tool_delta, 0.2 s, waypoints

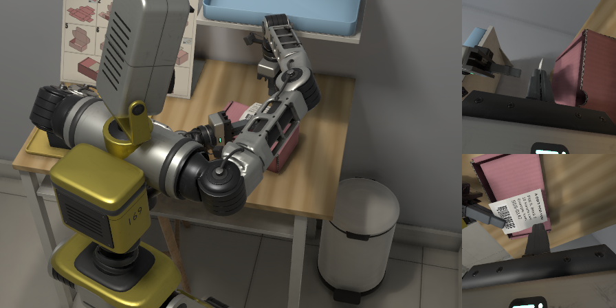R 100 1276 1514, -1 100 0, 46 0 89, 0. L 47 1328 1443, 92 -1 38, 1 100 0, 0. Base. Camera 1457, -1 71 71, 100 1 0

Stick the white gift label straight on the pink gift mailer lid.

L502503504500500500499
